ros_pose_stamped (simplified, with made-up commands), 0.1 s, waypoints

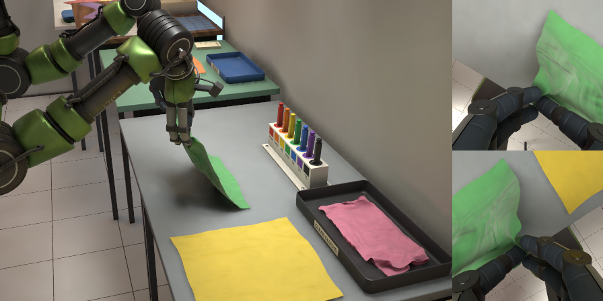R 444 -94 177, 0 0 -100, -50 -86 0, 0, tips 0 -11 146, 12 1 146, -12 0 147. L 447 91 178, 0 0 -100, 50 -87 0, 0, tips 0 18 143, 12 5 144, -12 5 144. Base. Camera 257 -1021 634, 25 85 -46, 96 -29 0
right_pose: {position: {x: 0.4441, y: -0.0937, z: 0.1770}, orientation: {x: 0.965, y: -0.260, z: 0.000, w: 0.001}}
right_gripper: {position: 0.0000}
right_thumb: {thumb_x: 0.0000, thumb_y: -0.0107, thumb_z: 0.1458}
right_index: {index_x: 0.0115, index_y: 0.0008, index_z: 0.1465}
right_middle: {middle_x: -0.0115, middle_y: 0.0003, middle_z: 0.1465}
left_pose: {position: {x: 0.4472, y: 0.0911, z: 0.1775}, orientation: {x: 0.966, y: 0.258, z: -0.002, w: 0.001}}
left_gripper: {position: 0.0000}
left_thumb: {thumb_x: 0.0000, thumb_y: 0.0178, thumb_z: 0.1432}
left_index: {index_x: 0.0115, index_y: 0.0054, index_z: 0.1436}
left_middle: {middle_x: -0.0115, middle_y: 0.0051, middle_z: 0.1441}
base: {forward: 0.0000, left: 0.0000, turn_left: 0.000}

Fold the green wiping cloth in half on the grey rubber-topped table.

right_pose: {position: {x: 0.4565, y: -0.0942, z: 0.2109}, orientation: {x: 0.966, y: -0.260, z: 0.001, w: 0.003}}
right_gripper: {position: 0.0001}
right_thumb: {thumb_x: 0.0000, thumb_y: 0.0048, thumb_z: 0.1390}
right_index: {index_x: 0.0115, index_y: -0.0102, index_z: 0.1413}
right_middle: {middle_x: -0.0115, middle_y: -0.0099, middle_z: 0.1411}
left_pose: {position: {x: 0.4595, y: 0.0917, z: 0.2107}, orientation: {x: 0.966, y: 0.257, z: -0.002, w: 0.002}}
left_thumb: {thumb_x: 0.0000, thumb_y: 0.0112, thumb_z: 0.1410}
left_index: {index_x: 0.0115, index_y: 0.0090, index_z: 0.1418}
left_middle: {middle_x: -0.0115, middle_y: 0.0100, middle_z: 0.1417}
base: {forward: 0.0002, left: -0.0002, turn_left: 0.000}
